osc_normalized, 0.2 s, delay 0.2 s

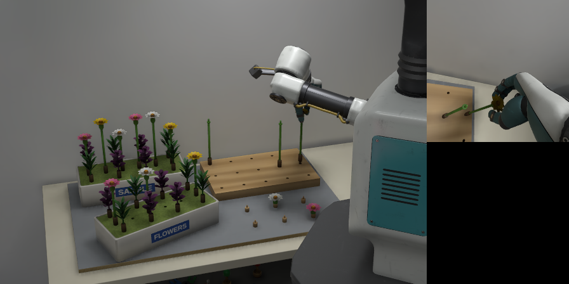R 387 -629 188, -11 -11 -99, 18 -98 8, 24, tips 15 28 124, 24 66 125, 7 66 125, -10 40 66, -21 39 60. Base. Camera -162 1010 989, 40 -80 -46, -90 -44 -2

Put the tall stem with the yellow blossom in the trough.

[-0.001, -0.007, -0.062, 0.066, -0.040, 0.000, 0.51, 0.000, 0.000, 0.000, 0.000, 0.000, 0.000, 0.000, 0.000, 0.000, 0.000, 0.000, 0.000, 0.000, 0.000, 0.000, 0.000, 0.000, 0.000]
